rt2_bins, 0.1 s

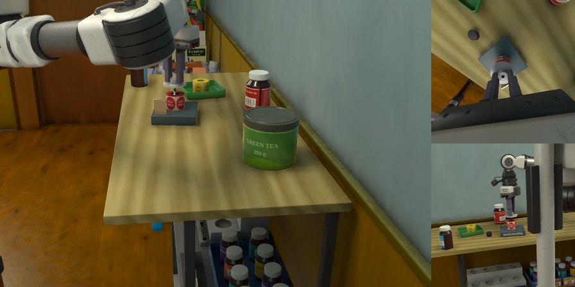R 600 60 101, 0 1 -100, 72 -69 0, 19. Base. Camera 348 -1009 394, 29 87 -39, 95 -31 1

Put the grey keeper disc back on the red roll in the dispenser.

0 128 128 126 128 128 128 233 128 128 128
